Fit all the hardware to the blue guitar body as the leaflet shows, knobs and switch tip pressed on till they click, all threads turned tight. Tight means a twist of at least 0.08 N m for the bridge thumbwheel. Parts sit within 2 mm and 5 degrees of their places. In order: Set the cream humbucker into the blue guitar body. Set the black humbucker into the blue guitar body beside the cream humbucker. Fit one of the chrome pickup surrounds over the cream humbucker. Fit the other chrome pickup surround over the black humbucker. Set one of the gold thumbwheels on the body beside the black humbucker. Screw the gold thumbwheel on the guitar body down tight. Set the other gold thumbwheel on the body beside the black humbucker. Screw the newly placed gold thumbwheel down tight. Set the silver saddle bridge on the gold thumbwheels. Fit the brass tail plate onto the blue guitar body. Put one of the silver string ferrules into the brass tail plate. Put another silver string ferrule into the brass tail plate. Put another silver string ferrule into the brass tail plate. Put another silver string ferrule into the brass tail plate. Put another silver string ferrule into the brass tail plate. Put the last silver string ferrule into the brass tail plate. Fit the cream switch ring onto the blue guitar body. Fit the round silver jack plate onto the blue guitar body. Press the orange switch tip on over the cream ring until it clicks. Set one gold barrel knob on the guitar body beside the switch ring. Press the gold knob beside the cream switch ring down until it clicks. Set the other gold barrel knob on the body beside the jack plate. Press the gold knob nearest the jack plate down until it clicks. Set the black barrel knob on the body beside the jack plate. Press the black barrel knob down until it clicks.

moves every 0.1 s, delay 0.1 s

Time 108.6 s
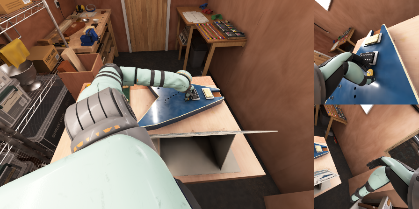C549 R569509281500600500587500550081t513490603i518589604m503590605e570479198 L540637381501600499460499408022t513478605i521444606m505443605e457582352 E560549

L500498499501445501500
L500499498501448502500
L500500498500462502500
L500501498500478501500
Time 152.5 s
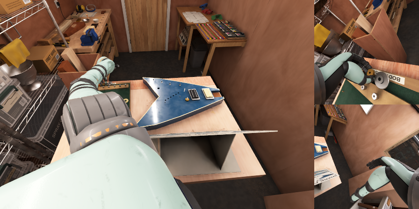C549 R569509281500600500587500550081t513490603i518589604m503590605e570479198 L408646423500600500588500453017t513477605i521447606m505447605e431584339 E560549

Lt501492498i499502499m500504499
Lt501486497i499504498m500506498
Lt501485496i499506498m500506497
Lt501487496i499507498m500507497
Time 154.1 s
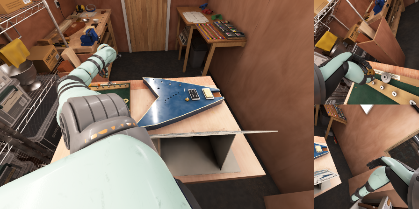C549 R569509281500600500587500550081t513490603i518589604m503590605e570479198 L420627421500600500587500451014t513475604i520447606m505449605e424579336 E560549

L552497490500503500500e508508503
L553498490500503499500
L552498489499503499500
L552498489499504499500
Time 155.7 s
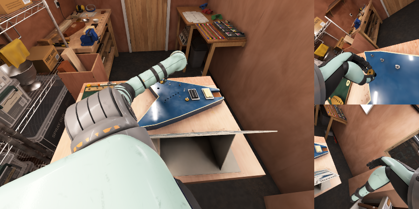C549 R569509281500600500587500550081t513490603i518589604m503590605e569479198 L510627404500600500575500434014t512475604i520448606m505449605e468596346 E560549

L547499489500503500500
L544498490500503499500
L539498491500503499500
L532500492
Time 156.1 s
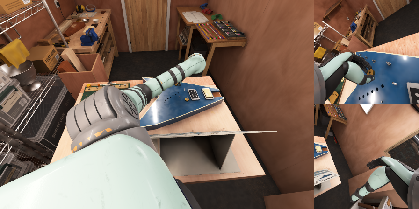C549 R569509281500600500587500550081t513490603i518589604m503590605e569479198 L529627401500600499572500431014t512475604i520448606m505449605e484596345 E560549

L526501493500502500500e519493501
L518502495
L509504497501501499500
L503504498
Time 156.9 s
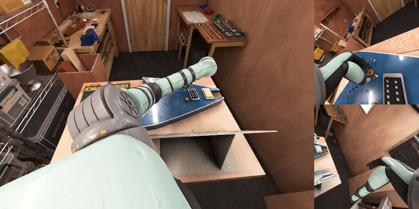C549 R569509281500600500587500550081t513490603i518589604m503590605e569479198 L538630399500600500571500429014t512475604i520448606m505449605e490594346 E560549

L500499497
L499501497
L499502497t501490497
L499502497
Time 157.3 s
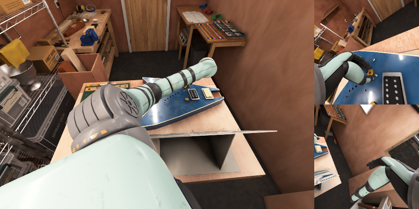C549 R569509281500600500587500550081t513490603i518589604m503590605e569479198 L538631399500600500571500429015t512475605i520448605m506449606e490595345 E560549

L499501498
L499500499
L499500499
hold
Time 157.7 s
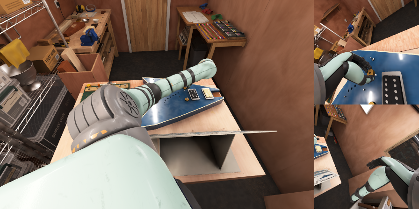C549 R569509281500600500587500550081t513490603i518589604m503590605e569479198 L538632399500600500571500429015t512475604i520448605m506449606e490595345 E560549

L500500498t503490497m499505498
L500503498
L499504498
L500498499t502488497i498506498m500505498
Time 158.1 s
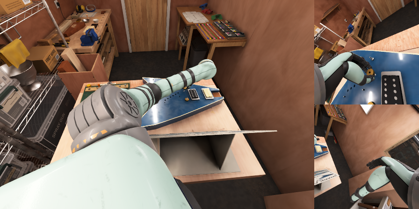C549 R569509281500600500587500550081t513490603i518589604m503590605e569479198 L538633399500600500571500429014t513475604i520448605m505450605e490595346 E560549

L500498499t501486496i498507497
hold
Li499507498
hold
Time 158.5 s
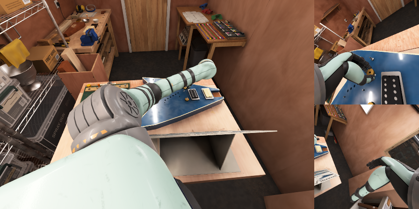C549 R569509281500600500587500550081t513490603i518589604m503590605e569479198 L538633399500600500571500429014t513475604i520448605m506450605e490595345 E560549

hold
L499498498m499505498
hold
L499497498
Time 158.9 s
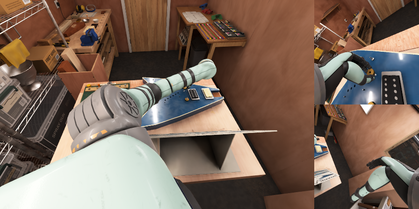C549 R569509281500600500587500550081t513490603i518589604m503590605e569479198 L538633399500600500571500429014t513475604i520447605m505449605e490595345 E560549

L499496498i499508497
L499496498t500487496
hold
hold
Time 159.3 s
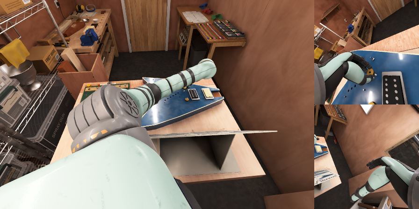C549 R569509281500600500587500550081t513490603i518589604m503590605e569479198 L538632399500600500571500429014t513475604i520448605m505449605e490595345 E560549

hold
hold
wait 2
L498497498
hold
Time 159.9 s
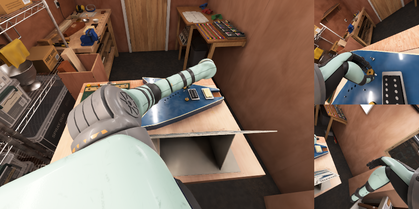C549 R569509281500600500587500550081t513490603i518589604m503590605e569479198 L538632399500600500571500429014t512475604i520448605m505449605e489595345 E560549

hold
hold
hold
L500499499
L501499499
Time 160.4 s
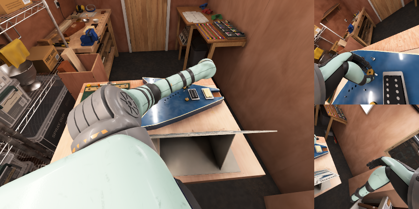C549 R569509281500600500587500550081t513490603i518589604m503590605e569479198 L538632399500600500571500429014t512475604i520448605m505449605e489595345 E560549

L500499499
hold
L500499499
L500499499
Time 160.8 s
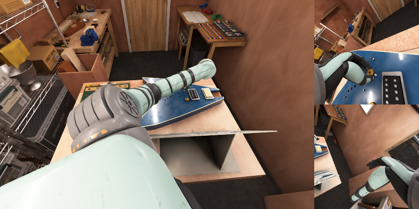C549 R569509281500600500587500550081t513490603i518589604m503590605e569479198 L538633399500600500571500429014t512475604i520448605m505449605e490595345 E560549

L499499498
hold
L499498498
L499498497
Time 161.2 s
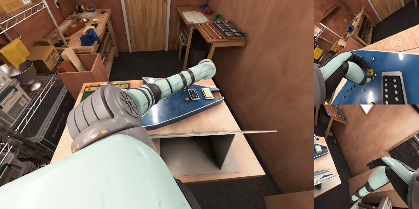C549 R569509281500600500587500550081t513490603i518589604m503590605e569479198 L538633399500600500571500429014t512475604i520448605m505449605e490595345 E560549

Lt502487497m500506498
L500498498
L501498498
L501498499
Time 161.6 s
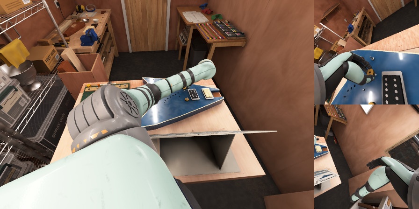C549 R569509281500600500587500550081t513490603i518589604m503590605e569479198 L538633399500600500571500429014t513475605i521448605m505449606e490595345 E560549

hold
L499499499
hold
L499500498
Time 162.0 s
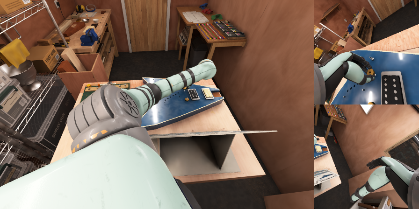C549 R569509281500600500587500550081t513490603i518589604m503590605e569479198 L538633399500600500571500429014t513475605i521448605m505449606e490595345 E560549

L499501498
L499502498
L499503498
L500503498
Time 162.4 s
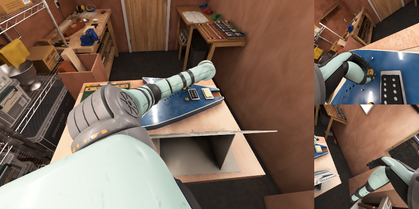C549 R569509281500600500587500550081t513490603i518589604m503590605e569479198 L538635399500600500571500429014t513475605i521448605m505449606e489596345 E560549

L500503499
L500503499
L499502498
hold
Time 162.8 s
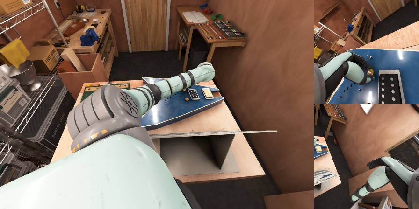C549 R569509281500600500587500550081t513490603i518589604m503590605e569479198 L538637399500600500571500429014t513475605i521448605m505449606e489596345 E560549

L500499498
hold
hold
L500499499500508500500t502484494i498509497m500507496
L500499499500518500500t502482494i498510497m500509496
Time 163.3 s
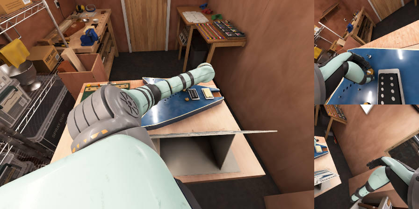C549 R569509281500600500587500550081t513490603i518589604m503590605e569479198 L538638399500600500570500428014t513474605i521448605m505449606e488596345 E560549

L500499499500533500500t502482493
L500499500500546500500i498511497m500509496
L500499499500552499500
L500499499499555499500e452474512
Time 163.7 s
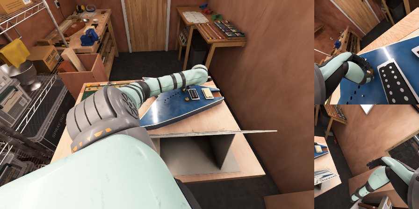C549 R569509281500600500587500550081t513490603i518589604m503590605e569479198 L538638399500600500522500402013t513474604i520448605m506449606e470591350 E560549

L501499499499555500500
L500499498500554500500
L500499497500553499500
L500499497499552499500
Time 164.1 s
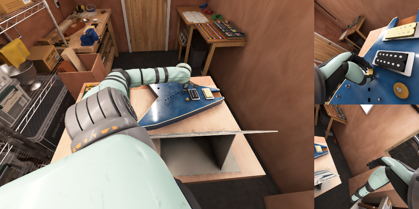C549 R569509281500600500587500550081t513490603i518589604m503590605e570479198 L538638399499600500443499418013t513474604i520448606m506449606e457580353 E560549

L500499498499550499500
L500499498500549499500
L499498498500550499500
L500498498499552499500
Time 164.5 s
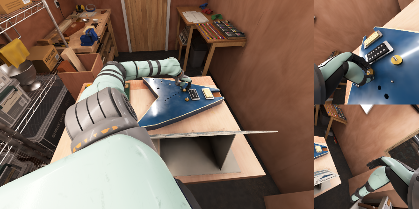C549 R569509281500600500587500550081t513490603i518589604m503590605e570479198 L538638399499600500402499479013t512474604i520448606m506449606e460579354 E560549

L500499498499554500500
L500499498500554500500
L500498497501538499500
L499498496500516500500
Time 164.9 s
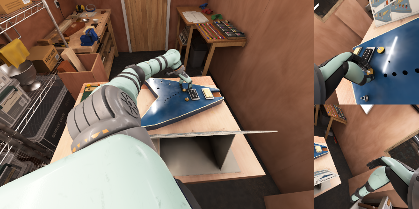C549 R569509281500600500587500550081t513490603i518589604m503590605e569479198 L538638399501600499416501554013t513474604i520448606m506450605e483580355 E560549

L498498497500504501500
hold
Lt503483495i498509497m499508497
L499497497501498501500t501492498i499504498m500504498
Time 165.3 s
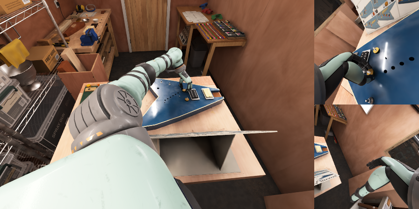C549 R569509281500600500587500550081t513490603i518589604m503590605e569479197 L538638399501600499420501560013t513475604i520448606m506450605e485579355 E560549

L499494497501496501500t500501500i500499500m501500500
L499494498500482501500m500499500
L498495499500463501500t500501499i500498500m500498499
L497497498500453500500t501501499i500498500m500498499
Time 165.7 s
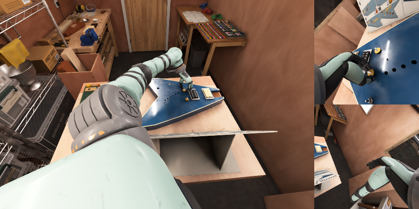C549 R569509281500600500587500550081t513490603i518589604m503590605e569479197 L538637399499600499410500543017t512477604i520447605m506448606e472581354 E560549

L498497498500450500500t501502500i500497500m500497500
L499498498501450500500i500497500m500498500
L500498498501451499500t500500501
L501499497500452499500t500499500
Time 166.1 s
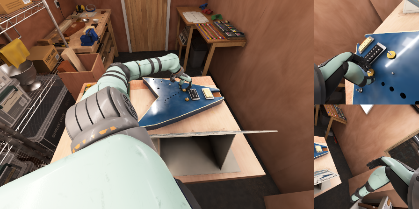C549 R569508281500600500587500550081t513490603i518589604m503590605e570479198 L538637399498600500404498471023t513479604i520443605m506444606e457575355 E560549

L501498497500453499500t500499500m500501500
L501497498501452499500
L500497499501450500500
L500497499501450500500
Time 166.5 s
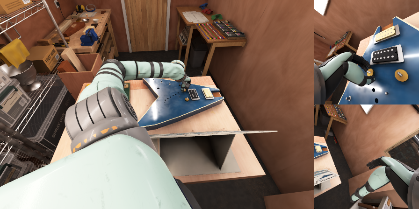C549 R569509281500600500587500550081t513490603i518589604m503590605e569479198 L538637399500600499447499415022t513478604i520443605m506445606e458578354 E560549

L500498499501450500500m500498500
L500498499500450500500
L500498498500449501500
L500498498500450501500
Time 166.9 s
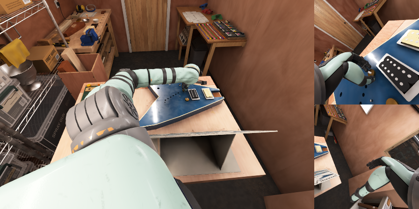C549 R569509281500600500587500550081t513490603i518589604m503590605e570479198 L538637400501600499521499402022t513478604i520443605m506443606e474587352 E560549

L501498497500450501500m499500500
L500500497500457501500
L500501496500470501500
L499501496500483501500
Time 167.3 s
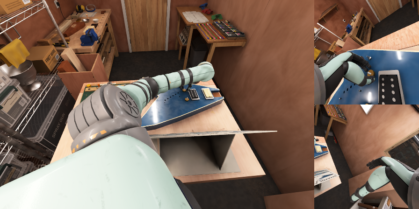C549 R569509281500600500587500550081t513490603i518589604m503590605e569479198 L538637399501600500578499437023t513478604i520443605m505443606e492591347 E560549

hold
L499499498
hold
hold
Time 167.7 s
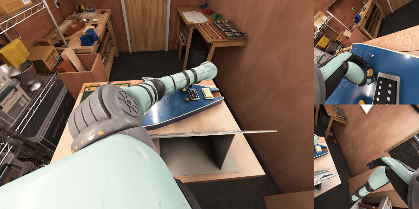C549 R569509281500600500587500550081t513490603i518589604m503590605e569479198 L538638399500600500583500445023t513478604i520443605m505443606e494591347 E560549

L500498498500501500500t500496501i500505500m500506500
L501498499500503500500
L500498499500504500500t500496500i500506500m500506500
L499498498500507500500t500498499i500502499m500502499
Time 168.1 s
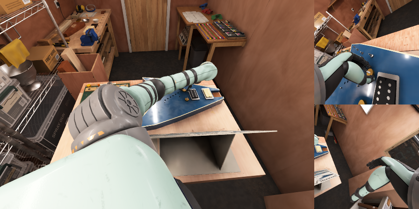C549 R569509281500600500587500550081t513490603i518589604m503590605e569479198 L538638399500600500582500442017t513476605i520446606m505447606e493591347 E560549

L499498499500523500500t501491498i499504499m500504498
L500498499500541499500t501484495i499507497m500507496
L499498498500550499500t502479493i498509497m500509496
L499498498500552500500e451482512
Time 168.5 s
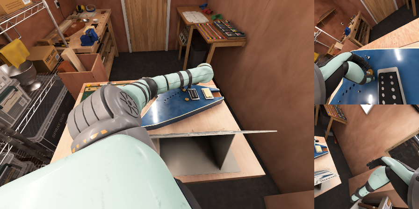C549 R569509281500600500587500550081t513490603i518589604m503590605e569479198 L538638399500600500550500413014t513474605i520448605m505448605e477590351 E560549

L499498499500552500500i498509497m500510496
L500498499499552499500t501481493
L500498499499552499500
L500498499500552499500
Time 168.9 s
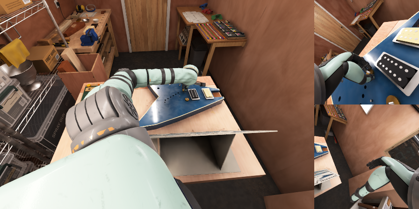C549 R569509281500600500587500550081t513490603i518589604m503590605e570479198 L539638399500600499474499404013t514474604i520448605m505448605e461580354 E560549

L500498498500551499500
L500498498500549499500
L500498499500546499500
L500497500500546499500
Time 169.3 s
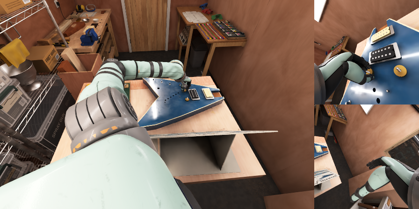C549 R569509281500600500587500550081t513490603i518589604m503590605e570479198 L539638399499600499415499448013t514473604i520448605m505448605e457573355 E560549

L500497499500548500500
L500497499500551499500
L500498499500552499500
L500498499500552499500t499481493
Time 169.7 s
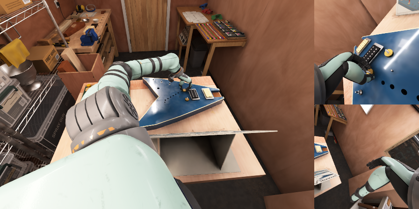C549 R569509281500600500587500550081t513490603i518589604m503590605e570479198 L538638399500600499402500519013t515474604i520447605m505448605e470580355 E560549

L501497498500539500500
L501497497500518500500
hold
L499497497501501501500
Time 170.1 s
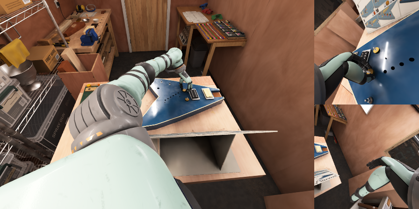C549 R569509281500600500587500550081t513490603i518589604m503590605e569479197 L538638399501600499420502560013t515474604i520447605m505449605e485578355 E560549

Lt497481493m499508496
L500497498
Lt497484495i499508498m500507497
Lt498483494m500508496
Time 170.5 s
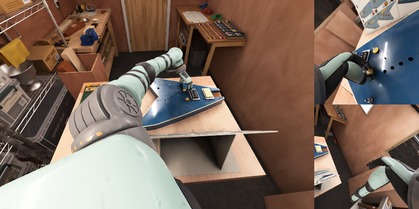C549 R569509281500600500587500550081t513490603i518589604m503590605e570479198 L539638399500600500420501560013t514474604i520447605m504449605e485578355 E560549

L500496498500499500500t499492498i499504499m500504499
L500494498500497500500t501500500i500499500m499500500
L500494499500485501500t500501500i500498500m500499500
L500496499500466501500i500498500m500498500
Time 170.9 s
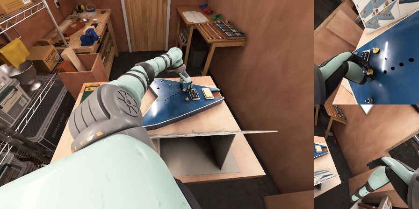C549 R569509281500600500587500550081t513490603i518589604m503590605e569479197 L539637399500600499417501556016t514476605i520446606m504448606e480579355 E560549

L498497498500455500500t500501500i500498500m500497500
L498497497501452499500t501502500i500497500m500496500
L499498497501452500500i500499500
L500499498500453500500t500502500m500497500
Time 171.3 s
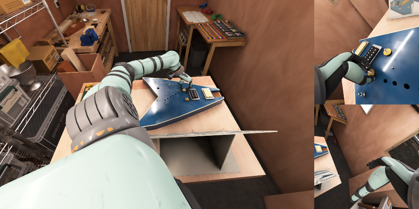C549 R569508281500600500587500550081t513490603i518589604m503590605e570479198 L538637399499600500400499493021t514477605i520444605m504445606e459575355 E560549

L500499498500455499500i499500500m501499500
L501499497500456499500t499500500i500499500m501499500
L501498498500455499500
L500497500501453500500
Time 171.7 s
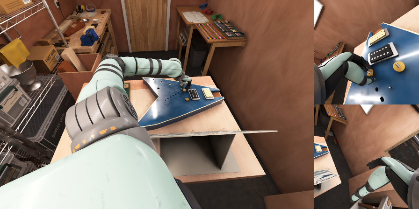C549 R569509281500600500587500550081t513490603i518589604m503590605e569479198 L538637399499600499427499432023t513479605i520443605m505443606e457572356 E560549

L499497501501452500500
L499497500501451500500
L500498499500451501500
L500498499500451501500
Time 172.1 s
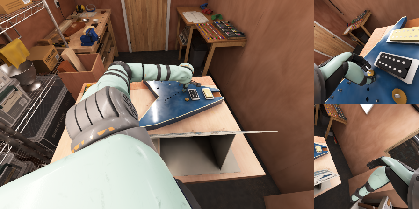C549 R569509281500600500587500550081t513490603i518589604m503590605e570479198 L539637399501600499491499400023t513478605i520443605m505443606e467581354 E560549

L500498498500451501500
L499499498500451501500e545512493
L499499498500456502500
L500500497500468502500
